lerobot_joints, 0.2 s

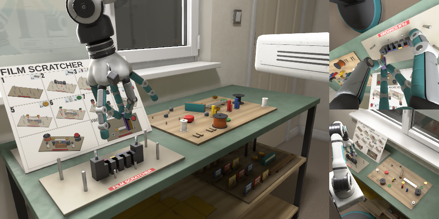R joints -68 46 89 -10 58 44, 298 495 917, 6 -25 -97, 87 49 -7, 8, tips 0 -12 146, 89 -29 145, 7 10 146, -7 10 146, -90 -29 145. Torso joints 734. Base. Camera -280 626 1103, 88 -37 -29, -39 -92 -2
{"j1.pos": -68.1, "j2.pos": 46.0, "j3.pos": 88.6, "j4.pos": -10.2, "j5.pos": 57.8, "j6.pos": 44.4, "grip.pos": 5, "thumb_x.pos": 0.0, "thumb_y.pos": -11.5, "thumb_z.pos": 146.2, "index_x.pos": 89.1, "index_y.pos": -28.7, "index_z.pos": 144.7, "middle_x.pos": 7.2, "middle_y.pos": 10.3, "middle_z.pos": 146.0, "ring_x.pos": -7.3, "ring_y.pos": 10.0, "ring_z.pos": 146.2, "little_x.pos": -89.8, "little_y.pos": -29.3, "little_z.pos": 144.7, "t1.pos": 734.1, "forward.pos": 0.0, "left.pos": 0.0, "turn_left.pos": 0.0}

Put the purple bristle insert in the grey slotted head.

{"j1.pos": -68.5, "j2.pos": 49.7, "j3.pos": 87.0, "j4.pos": -10.4, "j5.pos": 55.6, "j6.pos": 45.2, "grip.pos": 0, "thumb_x.pos": 0.0, "thumb_y.pos": -3.4, "thumb_z.pos": 141.8, "index_x.pos": 89.2, "index_y.pos": -28.6, "index_z.pos": 144.7, "middle_x.pos": 2.8, "middle_y.pos": 4.7, "middle_z.pos": 142.6, "ring_x.pos": -2.5, "ring_y.pos": 4.3, "ring_z.pos": 142.1, "little_x.pos": -89.5, "little_y.pos": -29.1, "little_z.pos": 144.9, "t1.pos": 734.1, "forward.pos": -0.1, "left.pos": -0.2, "turn_left.pos": 0.0}
